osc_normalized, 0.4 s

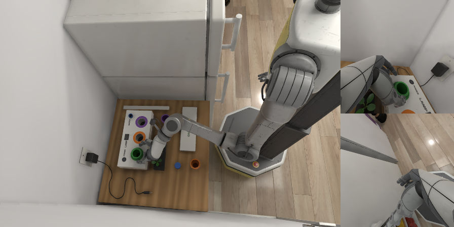R 118 -189 803, 81 51 -29, 7 -58 -81, 104, tips 9 -10 133, 25 112 135, 7 113 135, -11 113 131. L 535 541 1010, 74 28 -60, 38 -93 3, 42, tips 12 -11 134, 16 -91 136, 7 -47 80, -11 -43 71. Base. Camera 182 645 2046, 27 -30 -92, -90 -41 -13

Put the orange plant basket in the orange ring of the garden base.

[0.000, 0.000, 0.000, 0.000, 0.000, 0.000, -1.00, 0.000, 0.000, 0.000, 0.000, 0.000, 0.000, 0.000, 0.000, 0.000, 0.000, 0.000, 0.000, -0.463, -0.144, 0.180, -0.003, 0.002, -0.015, 0.17, 0.000, 0.000, 0.000, 0.000, 0.000, 0.000, 0.000, 0.000, 0.000, 0.000, 0.000, 0.000, 0.000, 0.000, 0.000]
